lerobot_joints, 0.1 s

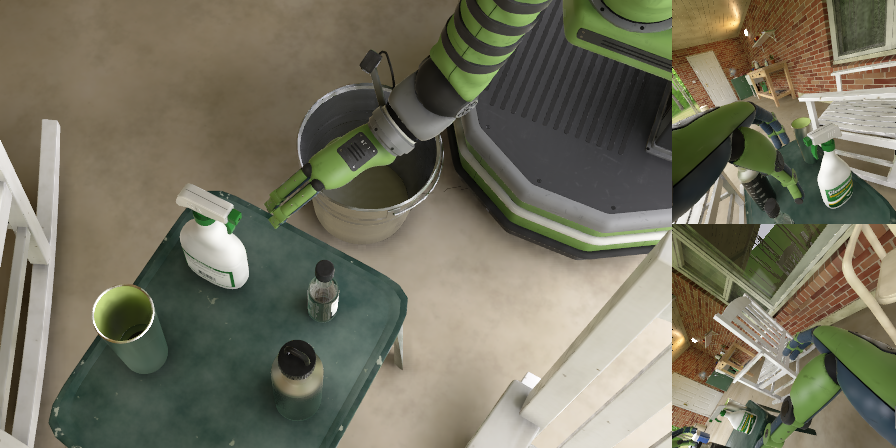R joints 11 56 5 105 98 55 -80, 626 -2 736, -22 97 -14, 98 21 -6, 118, tips 15 -28 141, 23 110 144, 6 110 144. L joints 42 14 -19 136 -2 -45 12, 375 685 726, 37 21 -90, -32 -88 -34, 66, tips 15 0 145, 23 -81 144, 6 -82 144. Torso joints 286. Camera 161 1153 1834, 13 -37 -92, -92 -40 3
{"right_j1.pos": 10.7, "right_j2.pos": 55.7, "right_j3.pos": 4.7, "right_j4.pos": 104.8, "right_j5.pos": 97.9, "right_j6.pos": 54.7, "right_j7.pos": -80.2, "right_grip.pos": 100, "right_thumb_x.pos": 15.1, "right_thumb_y.pos": -27.7, "right_thumb_z.pos": 140.8, "right_index_x.pos": 23.2, "right_index_y.pos": 110.1, "right_index_z.pos": 143.8, "right_middle_x.pos": 6.2, "right_middle_y.pos": 110.4, "right_middle_z.pos": 143.8, "left_j1.pos": 41.6, "left_j2.pos": 13.9, "left_j3.pos": -18.9, "left_j4.pos": 135.8, "left_j5.pos": -2.1, "left_j6.pos": -45.1, "left_j7.pos": 12.0, "left_grip.pos": 56, "left_thumb_x.pos": 15.4, "left_thumb_y.pos": -0.2, "left_thumb_z.pos": 144.9, "left_index_x.pos": 23.1, "left_index_y.pos": -81.4, "left_index_z.pos": 143.8, "left_middle_x.pos": 6.0, "left_middle_y.pos": -81.5, "left_middle_z.pos": 143.8, "t1.pos": 285.9}

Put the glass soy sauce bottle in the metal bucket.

{"right_j1.pos": 10.7, "right_j2.pos": 55.7, "right_j3.pos": 4.7, "right_j4.pos": 104.8, "right_j5.pos": 97.9, "right_j6.pos": 54.8, "right_j7.pos": -80.2, "right_grip.pos": 100, "right_thumb_x.pos": 15.1, "right_thumb_y.pos": -27.7, "right_thumb_z.pos": 140.8, "right_index_x.pos": 23.2, "right_index_y.pos": 110.1, "right_index_z.pos": 143.8, "right_middle_x.pos": 6.2, "right_middle_y.pos": 110.4, "right_middle_z.pos": 143.8, "left_j1.pos": 42.0, "left_j2.pos": 18.7, "left_j3.pos": -22.4, "left_j4.pos": 134.9, "left_j5.pos": -1.3, "left_j6.pos": -48.7, "left_j7.pos": 3.2, "left_grip.pos": 56, "left_thumb_x.pos": 15.1, "left_thumb_y.pos": 0.5, "left_thumb_z.pos": 145.4, "left_index_x.pos": 23.0, "left_index_y.pos": -81.4, "left_index_z.pos": 143.9, "left_middle_x.pos": 6.0, "left_middle_y.pos": -82.2, "left_middle_z.pos": 143.8, "t1.pos": 285.9}
